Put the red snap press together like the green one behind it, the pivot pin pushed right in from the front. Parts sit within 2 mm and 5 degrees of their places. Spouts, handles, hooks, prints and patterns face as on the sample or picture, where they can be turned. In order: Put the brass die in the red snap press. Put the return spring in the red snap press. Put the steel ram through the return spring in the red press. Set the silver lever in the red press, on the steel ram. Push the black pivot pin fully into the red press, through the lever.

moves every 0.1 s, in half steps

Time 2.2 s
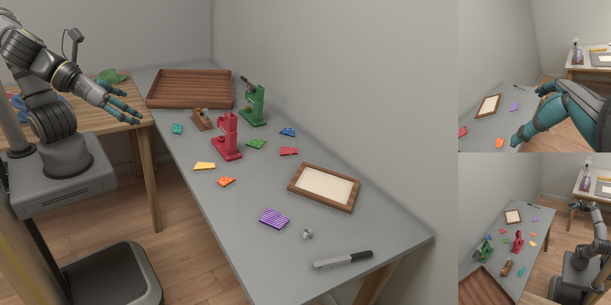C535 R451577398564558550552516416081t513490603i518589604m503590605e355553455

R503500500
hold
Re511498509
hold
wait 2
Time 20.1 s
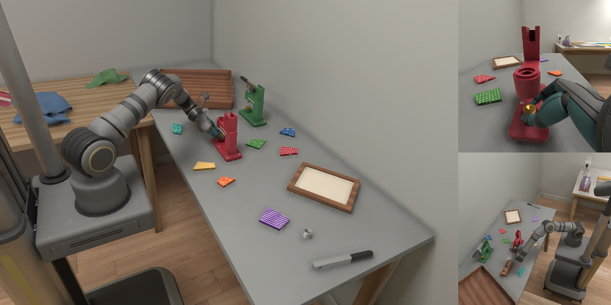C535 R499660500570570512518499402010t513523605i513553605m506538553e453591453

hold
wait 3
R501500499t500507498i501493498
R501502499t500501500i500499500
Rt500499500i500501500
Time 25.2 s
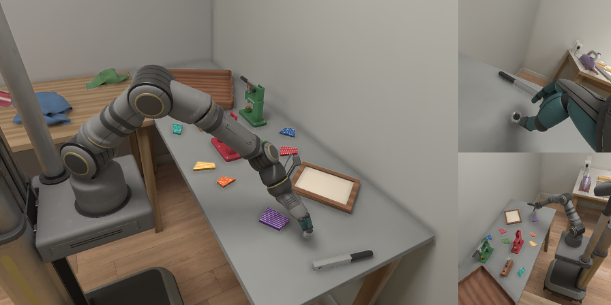C535 R558654384541590513531500405021t513516605i513563606m506536562e466566392

hold
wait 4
R506516503
R511532506
R518550507
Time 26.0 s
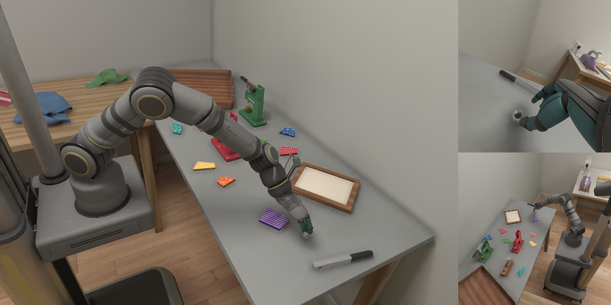C535 R558656384541590513531500405021t513516605i513563606m506536562e467567392

R521558507
R521552507
R517540506
R510524504
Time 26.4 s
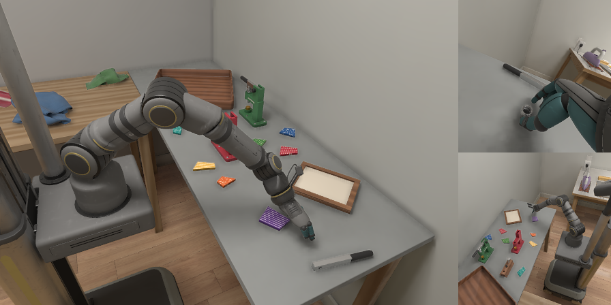C535 R562664385540591513531500405021t513516605i513563606m506536562e472573393

R506512503
hold
hold
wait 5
R501500499t499506500i500494500
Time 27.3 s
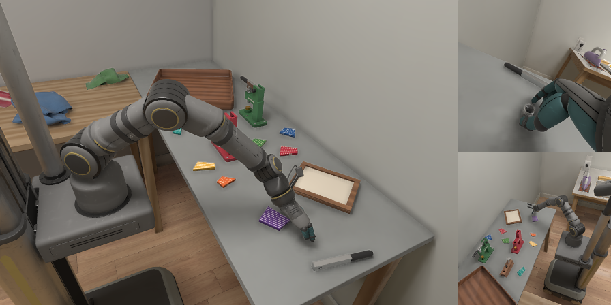C535 R562665386541590513531500405021t513516605i513563606m506536562e473574393

R503502500
Ri500494500
Rt500505500i500494500
Rt500505500i500494500
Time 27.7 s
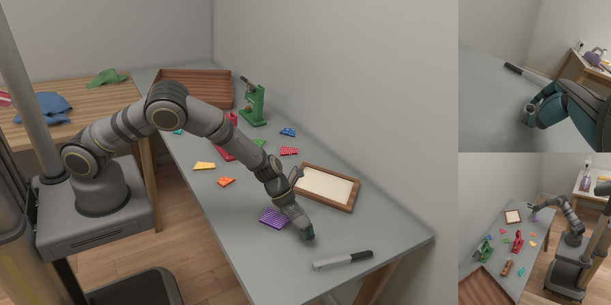C535 R562666386541590513531500405013t512521605i513557606m506536562e473575393

Rt500505500i500494500
Rt500502499i500496499
Rt501506498i501492497m500500499
Rt501511497i502489496m500500497
